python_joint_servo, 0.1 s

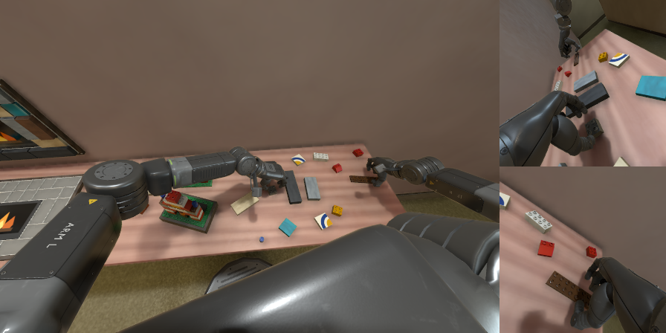R joints -59 67 30 90 -120 24 -155, 267 -639 31, 0 0 -100, 91 -41 0, 27, tips 16 18 107, 16 76 108, 6 44 74, -10 40 66, -22 39 60. L joints 70 -8 -107 67 93 -31 -27, 357 -234 49, 3 -7 -100, 9 99 -7, 43, tips 15 -18 125, 24 -76 125, 7 -76 126, -10 -40 66, -22 -39 60. Torso joints 380. Base. Head -20 54. Camera 60 -30 662, 55 -20 -81, -34 -94 0
right.servo_j([-1.027, 1.175, 0.520, 1.567, -2.098, 0.420, -2.711])
right.gripper.move(0.027)
right.move_thumb(0.016, 0.018, 0.107)
right.move_index(0.016, 0.076, 0.108)
right.move_middle(0.006, 0.044, 0.074)
right.move_ring(-0.010, 0.040, 0.066)
right.move_little(-0.022, 0.039, 0.060)
left.servo_j([1.224, -0.133, -1.866, 1.178, 1.616, -0.535, -0.465])
left.gripper.move(0.043)
left.move_thumb(0.015, -0.018, 0.125)
left.move_index(0.024, -0.076, 0.125)
left.move_middle(0.007, -0.076, 0.126)
left.move_ring(-0.010, -0.040, 0.066)
left.move_little(-0.022, -0.039, 0.060)
torso.move(0.380)
base.move(0.000, 0.000, 0.000)
head.move(-0.350, 0.943)

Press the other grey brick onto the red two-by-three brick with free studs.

right.servo_j([-1.018, 1.177, 0.508, 1.563, -2.100, 0.416, -2.707])
right.move_ring(-0.010, 0.040, 0.067)
right.move_little(-0.022, 0.039, 0.059)
left.servo_j([1.222, -0.141, -1.865, 1.164, 1.624, -0.550, -0.472])
left.move_little(-0.021, -0.039, 0.060)
